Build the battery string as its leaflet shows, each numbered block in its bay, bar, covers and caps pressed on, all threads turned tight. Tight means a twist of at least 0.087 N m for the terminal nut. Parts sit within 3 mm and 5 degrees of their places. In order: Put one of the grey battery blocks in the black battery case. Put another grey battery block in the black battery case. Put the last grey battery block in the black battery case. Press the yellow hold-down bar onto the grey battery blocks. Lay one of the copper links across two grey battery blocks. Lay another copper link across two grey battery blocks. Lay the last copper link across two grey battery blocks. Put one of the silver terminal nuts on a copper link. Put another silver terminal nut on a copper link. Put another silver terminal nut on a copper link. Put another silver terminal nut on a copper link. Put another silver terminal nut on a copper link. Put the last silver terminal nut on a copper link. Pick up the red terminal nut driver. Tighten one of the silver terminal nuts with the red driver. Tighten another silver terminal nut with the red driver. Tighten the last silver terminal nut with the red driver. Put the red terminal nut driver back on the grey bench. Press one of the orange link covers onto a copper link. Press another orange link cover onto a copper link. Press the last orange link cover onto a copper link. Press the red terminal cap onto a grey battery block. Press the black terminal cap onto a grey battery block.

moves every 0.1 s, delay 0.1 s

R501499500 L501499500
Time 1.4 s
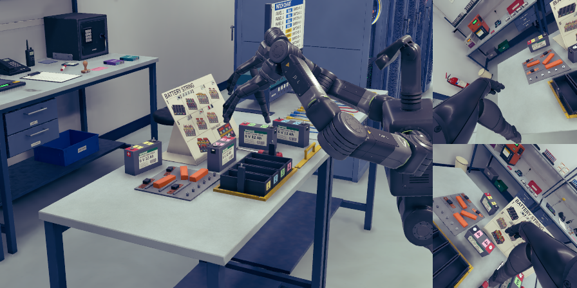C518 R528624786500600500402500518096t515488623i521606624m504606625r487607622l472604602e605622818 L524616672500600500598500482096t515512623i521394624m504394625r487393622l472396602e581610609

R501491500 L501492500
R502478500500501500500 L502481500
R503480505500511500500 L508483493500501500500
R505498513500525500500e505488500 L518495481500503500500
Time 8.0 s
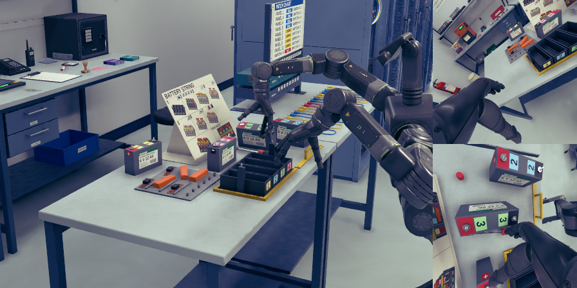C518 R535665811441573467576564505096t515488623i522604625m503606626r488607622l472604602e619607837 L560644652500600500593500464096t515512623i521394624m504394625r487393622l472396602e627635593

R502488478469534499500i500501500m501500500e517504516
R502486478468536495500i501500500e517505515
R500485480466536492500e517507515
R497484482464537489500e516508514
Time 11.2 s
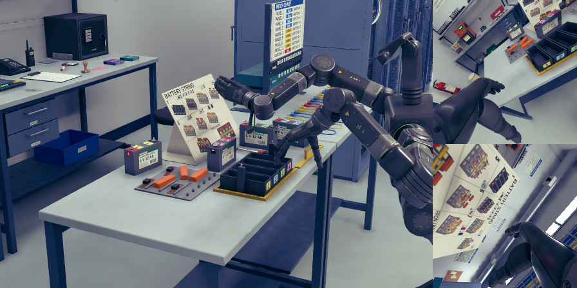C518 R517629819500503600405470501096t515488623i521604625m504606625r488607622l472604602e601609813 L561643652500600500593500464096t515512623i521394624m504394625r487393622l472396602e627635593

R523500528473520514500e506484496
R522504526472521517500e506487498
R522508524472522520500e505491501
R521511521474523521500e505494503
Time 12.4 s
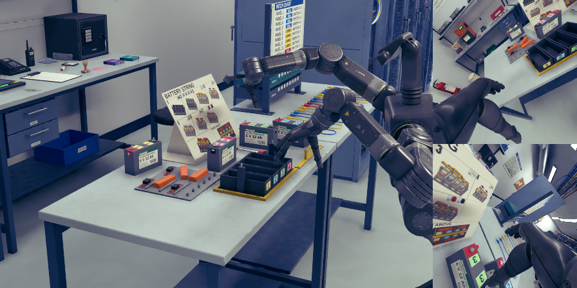C518 R539642836521593531490470595096t515488623i521604625m504606625r488607622l472604602e608598816 L561643652500600500593500464096t515512623i521394624m504394625r487393622l472396602e627635593

R508502502490518511500e502499502
R507501501491517510500e502499502
R507500501492516509500e503499503
R507500501493514508500e502498503
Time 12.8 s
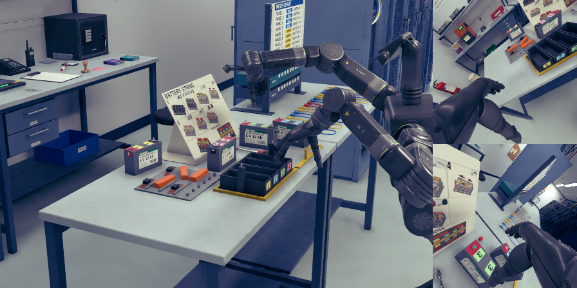C518 R541643836511598513520485597096t515488623i521604625m504606625r488607622l472604602e609597817 L560643652500600500593500464096t515512623i521394624m504394625r487393622l472396602e627635593

R506499501494512507500e503498503
R505498501495511506500
R504499500495509504500
R503499500496507503500
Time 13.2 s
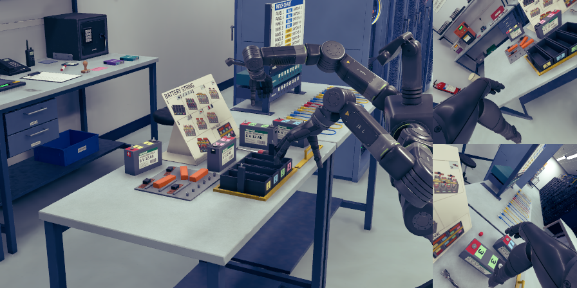C518 R543643836503600504538495593096t515488623i521604625m504606625r488607622l472604602e611596818 L561643652500600500593500464096t515512623i521394624m504394625r487393622l472396602e627635593

R502499500498505503500
R502499501499504502500
R502499501499502501500
hold
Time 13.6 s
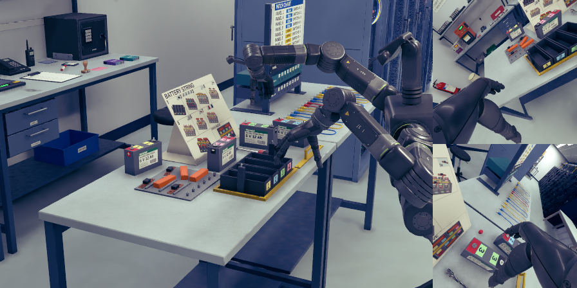C518 R543643835500600501544500590096t515488623i521604625m504606625r488607622l472604602e611597819 L560643652500600500593500464096t515512623i521394624m504394625r487393622l472396602e627635593

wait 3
R502499501
hold
hold
R502508501
R502518501e501503504
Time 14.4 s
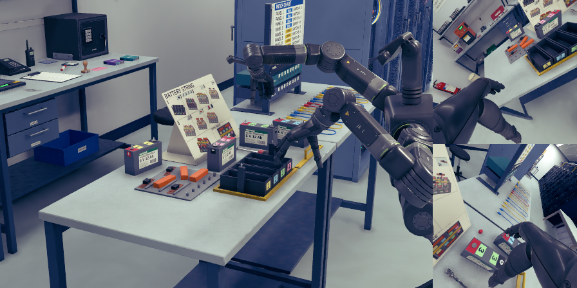C518 R543643835500600500544500590096t515488623i521604625m504606625r488607622l472604602e611597819 L560643652500600500593500464096t515512623i521394624m504394625r487393622l472396602e627635593

R502528501e499506505
R501532501e496509505
R501529501
R501520501
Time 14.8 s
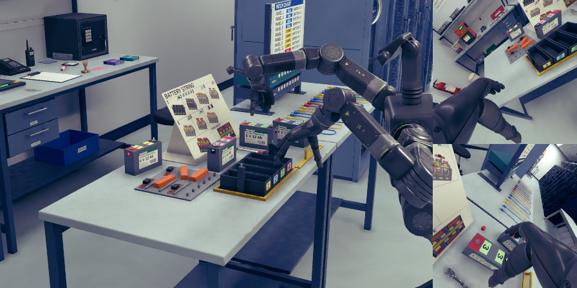C518 R543655835500600500544500590096t515488623i521604625m504606625r488607622l472604602e610600821 L560643652500600500593500464096t515512623i521394624m504394625r487393622l472396602e627635593

R502510501
hold
hold
hold
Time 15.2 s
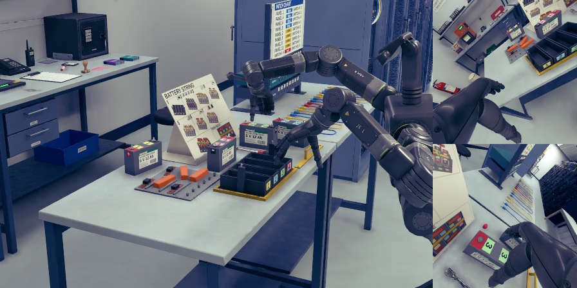C518 R544659835500600500544500590096t515488623i521604625m504606625r488607622l472604602e610602823 L561643652500600500593500464096t515512623i521394624m504394625r487393622l472396602e627635593

hold
Rr500498500
Ri501502499r500480501l501492504
Ri502502500m501500500r501448487l503463506
Ri503502499m502500500r502438457l507439486
Rr502458447l506447460
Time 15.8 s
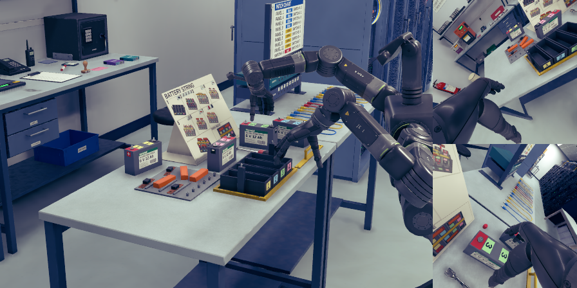C518 R543659835500600500544500590096t515488623i522603625m504606625r488582621l473591608e610602823 L560643652500600500593500464096t515512623i521394624m504394625r487393622l472396602e627635593

Rr502486461l505473456
Rr501499487l501496474
Rr500500498l500500491
Rt500502501i500493502m500497500r500500497l500501495
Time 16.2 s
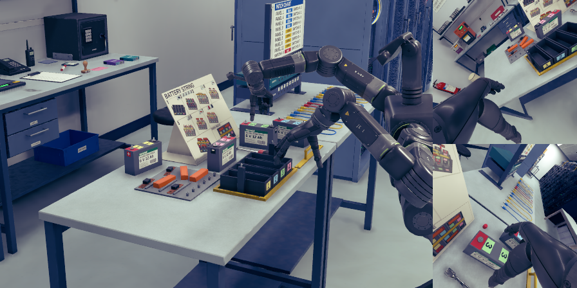C518 R543659835500600500544500590096t515488623i524606624m506606625r490540569l479538565e610602823 L560643652500600500593500464096t515512623i521394624m504394625r487393622l472396602e627635593

R502501501t500508502i500487502m500492500
R502502502t500511501i500485501m500488500
R502503503t500512501i500489500m500488500l500500499
R502503503t500511500i500497500m500488500
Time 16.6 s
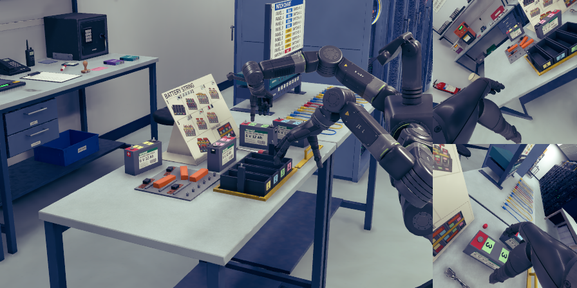C518 R544660835500600500544500590086t515495625i524593626m506598625r490540566l479539560e610602823 L560643652500600500593500464096t515512623i521394624m504394625r487393622l472396602e627635593

R503504503t500505500i500497500m500495500
R503504503500501500500t500503500m500495500
R502503503t499500500i500501500m500499500
R502503502t500510500i500497500m500494499r500501499l500500499
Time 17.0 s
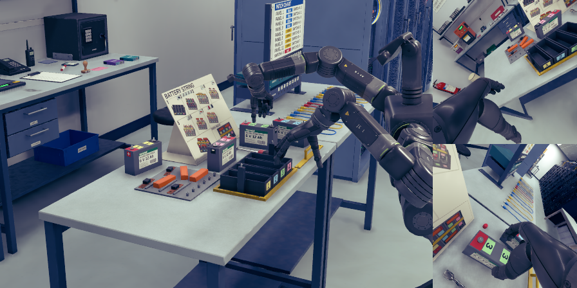C518 R544662836500600500545500589069t515504625i524587626m506588625r490540566l478539560e610602824 L560643652500600500593500464096t515512623i521394624m504394625r487393622l472396602e627635593

R502503502t500501500i500499500m500499500r500501500l501500500
R502504502t500504500i500498500m500497500
R502505502t500498500m500502501r500500501
R503507502m500501500
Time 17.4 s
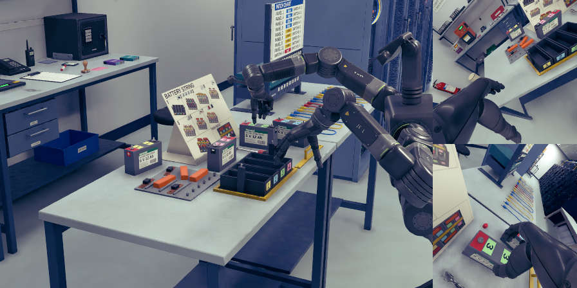C518 R544663837500600500545500589062t515508625i524586626m506585625r490541566l479539560e610603825 L560643652500600500593500464096t515512623i521394624m504394625r487393622l472396602e627635593

R502510502
R502513502
R501514501
R501513500499500500500e498512506
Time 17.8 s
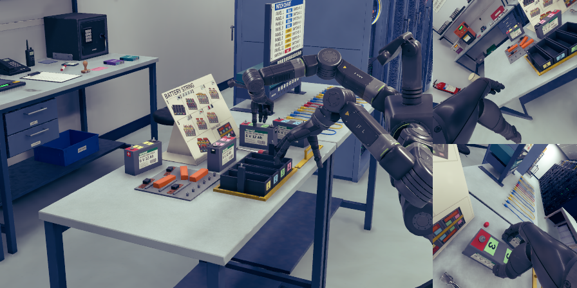C518 R545668837500600500545500589063t515508625i524586626m506586625r490540566l479539560e610605826 L560643652500600500593500464096t515512623i521394624m504394625r487393622l472396602e627635593

R501508500
R501502501500500500500
hold
hold
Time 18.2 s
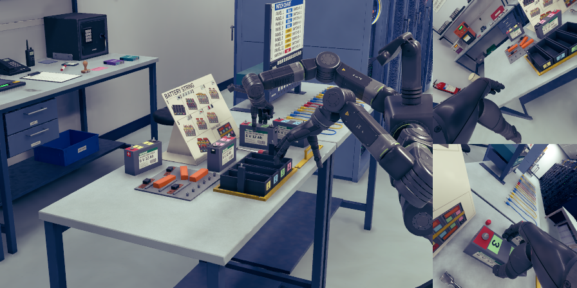C518 R545672837500600500545500589063t515508625i524586626m506586625r490540566l479539560e610608827 L560643652500600500593500464096t515512623i521394624m504394625r487393622l472396602e627635593

Rt500501500i500498500m500497500
Rt500506500i500493500m500492500
Rt500510500i500489500m500488500
Rt500510500i500489500m500488500
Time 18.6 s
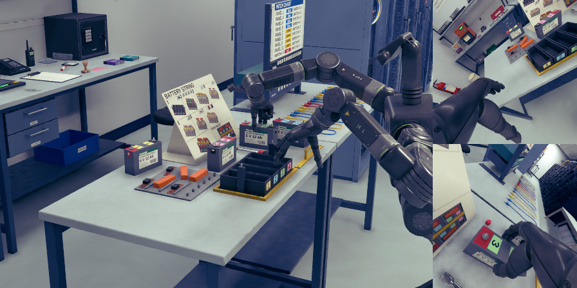C518 R545672837500600500545500589055t515511625i524582626m506581625r490540566l479539560e610608827 L560643652500600500593500464096t515512623i521394624m504394625r487393622l472396602e627635593

Rt500510499i500488499m500491500
Rt500505499i499496499m500497499
Rt501521496i499490498m500491497r500500497l500500498
Rt503535490i498484496m500484494l500500497
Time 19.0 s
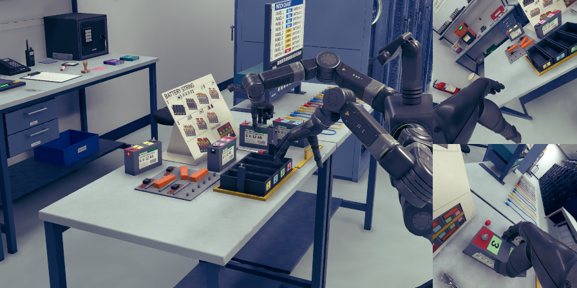C518 R545672838500600500545500589046t515515625i524576626m506576626r490540566l479539560e610608827 L561643652500600500593500464096t515512623i521394624m504394625r487393622l472396602e627635593

R501499500t504539487i498481495m500481493r500500497
Rt504540487i498478495m499478493r500500497l501500497
Rr500500497
Rr500500497l501500498
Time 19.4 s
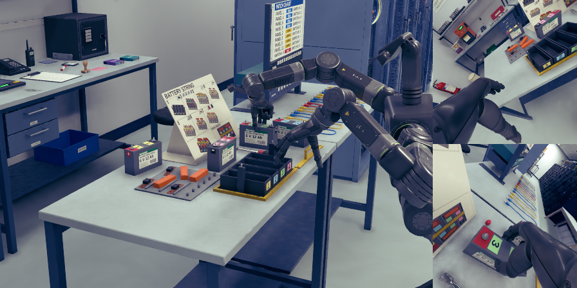C518 R545672837500600500545500589044t515517624i524576625m506576625r490540562l479539556e609608827 L560643652500600500593500464096t515512623i521394624m504394625r487393622l472396602e627635593

Rr500500497l500500498
hold
R501495500r499501497l500500498
R501490500
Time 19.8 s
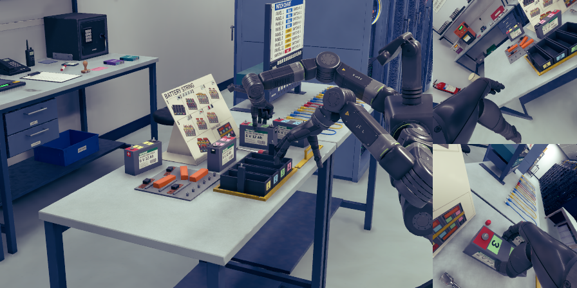C518 R545672838500600500545500589044t515517625i524575626m506576626r491540559l479539554e610608827 L560643652500600500593500464096t515512623i521394624m504394625r487393622l472396602e627635593

R501486500
R502481500r500501499l500501499
R502474500
R502471499
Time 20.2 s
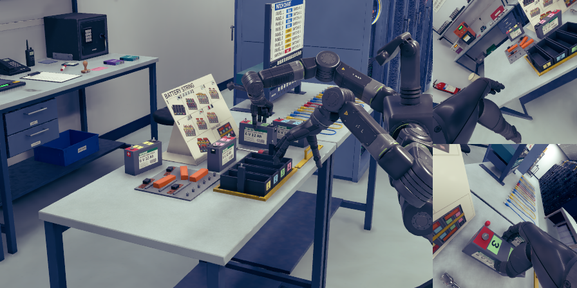C518 R545669838501600500545500589044t516516625i524575626m506575626r490541557l479540552e610607827 L560643653500600500593500464096t515512623i521394624m504394625r487393622l472396602e627635593

R502467499r500501499l500501499
R502472500
R501480500
hold
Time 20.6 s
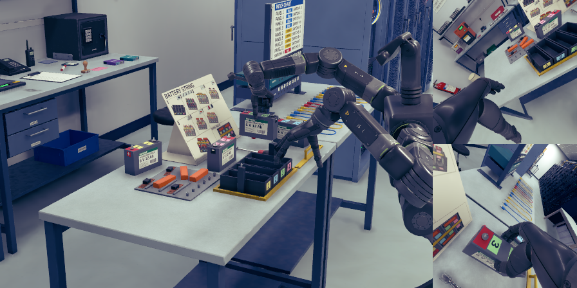C518 R545659838500600500545500589044t516516625i524575626m506575626r490542556l478541551e611604826 L560643652500600500593500464096t515512623i521394624m504394625r487393622l472396602e628635593

hold
hold
hold
hold
